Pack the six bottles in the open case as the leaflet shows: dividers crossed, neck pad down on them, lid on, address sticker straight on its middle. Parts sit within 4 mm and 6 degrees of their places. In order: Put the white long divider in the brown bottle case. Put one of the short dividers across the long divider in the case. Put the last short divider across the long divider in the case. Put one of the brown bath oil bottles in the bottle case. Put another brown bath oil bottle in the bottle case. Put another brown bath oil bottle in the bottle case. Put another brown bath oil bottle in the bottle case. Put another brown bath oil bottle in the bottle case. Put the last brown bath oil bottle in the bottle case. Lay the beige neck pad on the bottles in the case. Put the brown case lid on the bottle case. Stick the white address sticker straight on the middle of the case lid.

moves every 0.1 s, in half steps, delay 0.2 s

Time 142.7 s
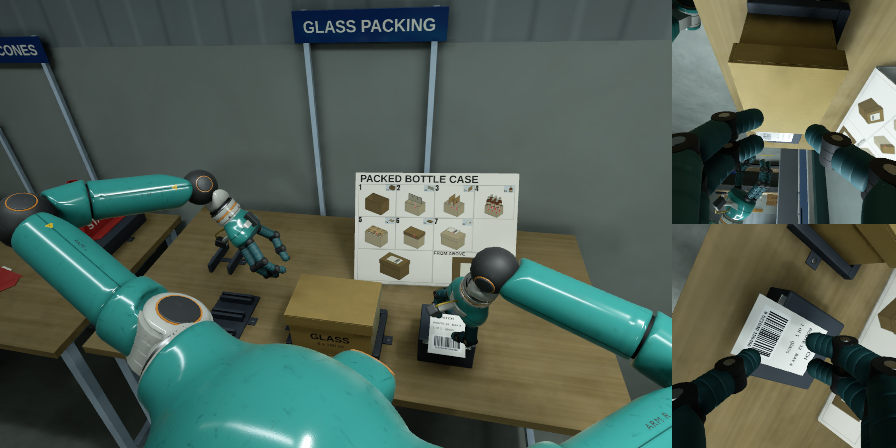C534 R542670403488591539471459586035t500473646i512525646m488526647e603619328 L456653438561578487521500598032t500525645i512476646m488477647e363594398

R495510488508550502500
R494508490508544502500
R496510493506536501500
R497514495504524501500
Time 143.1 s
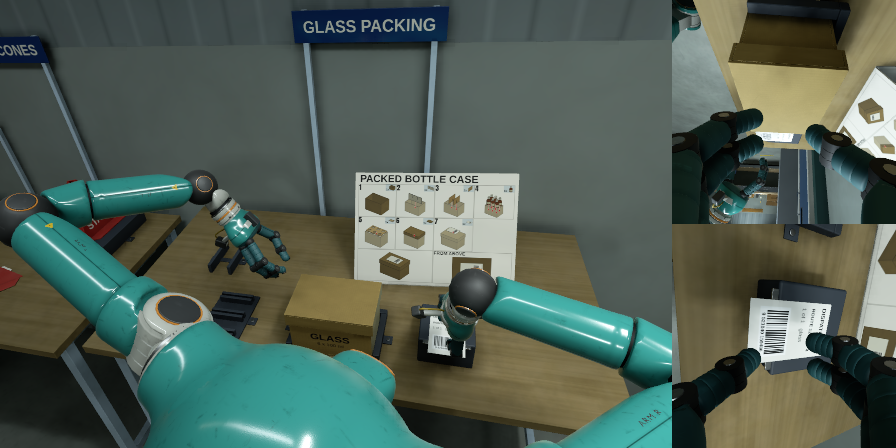C534 R541672401505587548508452587035t500473646i512525646m488526647e601622331 L456653438561578487521500598032t500526646i512476646m488476647e363594398

R499516496502512499500
R500512498
R500504500
hold
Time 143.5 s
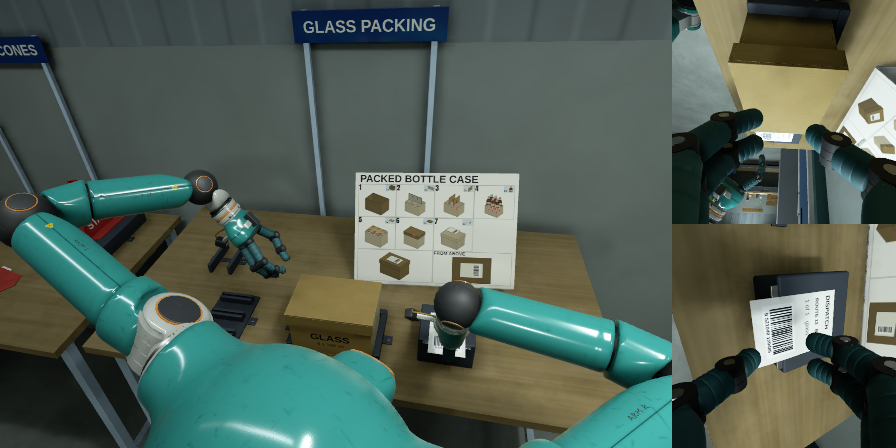C534 R541675400511586549518449584035t500473646i512525646m488526647e600625334 L456653438561578487521500598032t500526646i512476646m488476647e363594398

hold
R501524502498500501500 Lt500495500i500504500m500505500
R501546504e500522500
R501552504 Lt500495500i500504500m500505500
R502546507 Lt500499500i500501500m500501500
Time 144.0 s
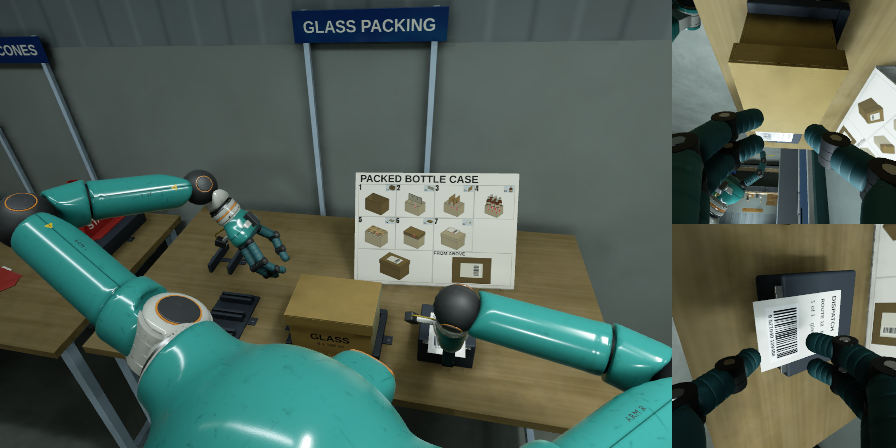C534 R541680400510587548518451585035t500473646i512525646m488526647e600627334 L456653438561578487521500598026t500522646i512478646m488479647e363594398

R504532517 Lt500495498i500503499m500503499
R505516528t500505500i500497500m500495500 Lt500499500i500502500m500501500
R504500524i500496500 Lt500497499m500503499
R502490515t500506500m500495500 Lt500495499i500504499m500505499
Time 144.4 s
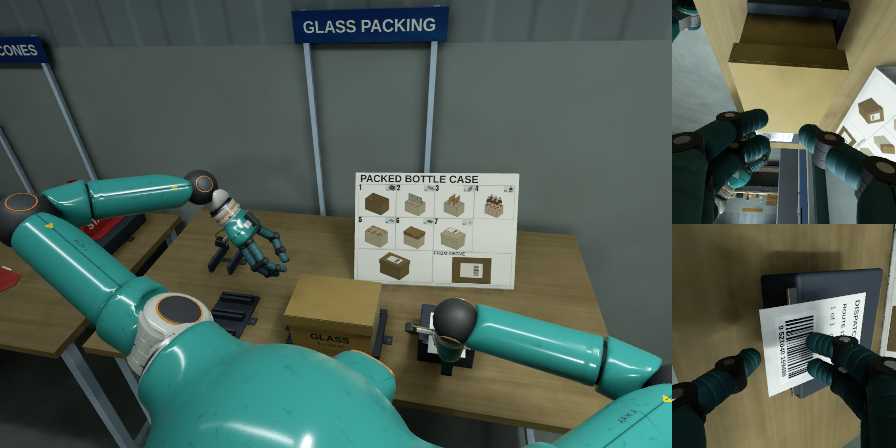C534 R541687403510587548518451585035t500473646i512525646m488526647e599632334 L456653438561578487521500598021t500519645i512480646m488482646e363594398

R501486504t500506500i500496501m500495500 Lt500501501i500501501m500500501
R500490494t500505500i500496501m500495500 Lt500502501m500498501
R498494491t500505500i500495500m500495500 Li500499501
R498496493t500505500i500494500m500495500
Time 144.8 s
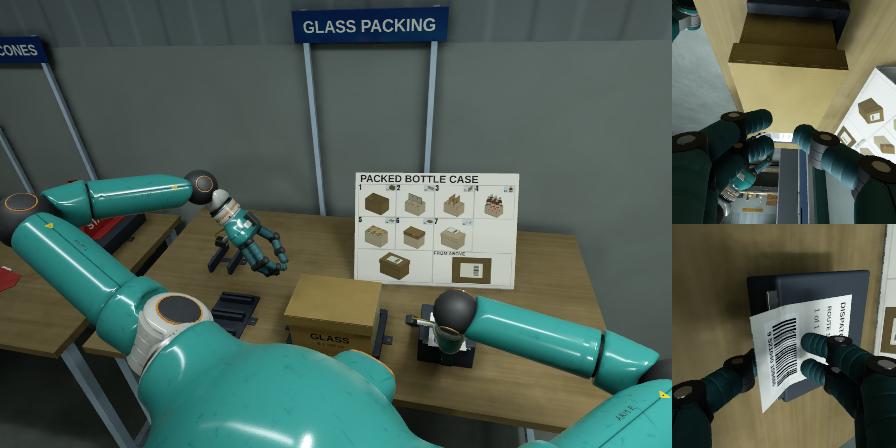C534 R542685406510587548518451585022t500481646i512520647m488520647e598631336 L456653438561578487521500598016t500517645i512483646m488484646e363594398

R500498494t500505500i500494500m500495500
R500498494t500505500i500494500m500495500
R498500493t500505500i500494500m500494500
R498500493t500505500i500494500m500494500
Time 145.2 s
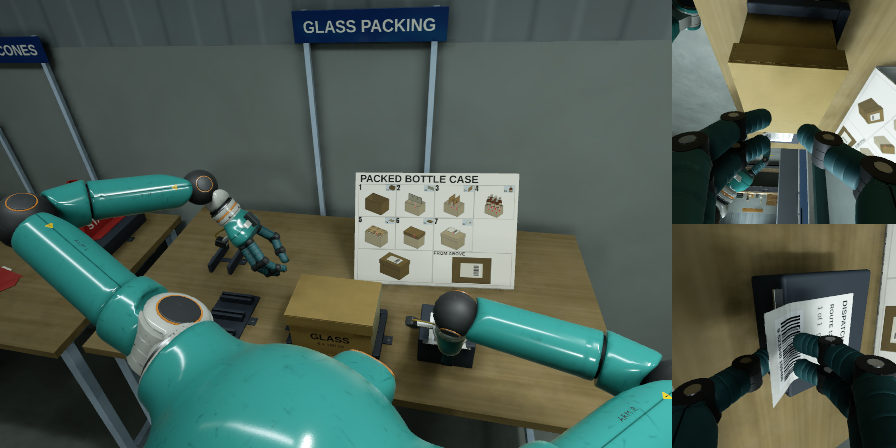C534 R542684404510587548518451585009t500487646i512513647m488513647e599630335 L456653438561578487521500598020t500519645i512482647m488482647e363594398

R500498494t500505500i500494500m500494500
R500498494t500505500i500494500m500494500
Rt500504498i500496498m500496498
Rt500509495i500493496m500493496
